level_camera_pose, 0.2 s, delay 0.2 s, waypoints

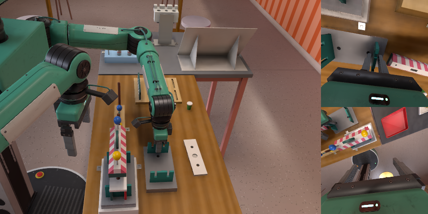R -172 532 523, 0 100 0, -8 0 -100, 110. L 46 834 770, 0 100 1, -9 -1 100, 21. Base. Camera 890, 4 63 77, 100 -7 0
R457633381500600500492500400110 L511708442500600501491499600021 B500500500

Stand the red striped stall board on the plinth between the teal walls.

L511708442500600501490499599021
